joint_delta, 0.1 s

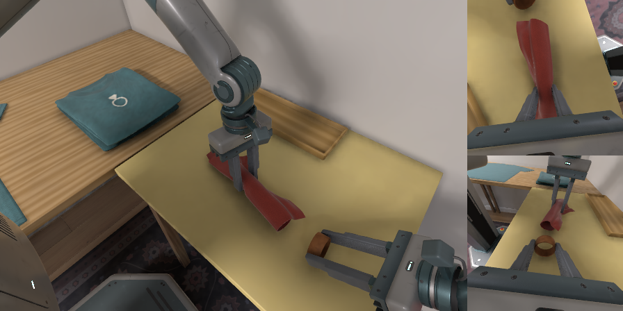R joints 77 74 -92 103 -41 62 -85, 500 -297 848, -8 81 -58, 100 7 -4, 52. L joints 118 0 -131 102 121 -41 159, 523 -76 832, -3 -13 -99, -98 18 0, 34. Torso joints 599. Base. Camera 256 -320 1343, 45 48 -76, 71 -71 -3

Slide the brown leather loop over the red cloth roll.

R527466489480494533426497 L503502502501502497499492 T499
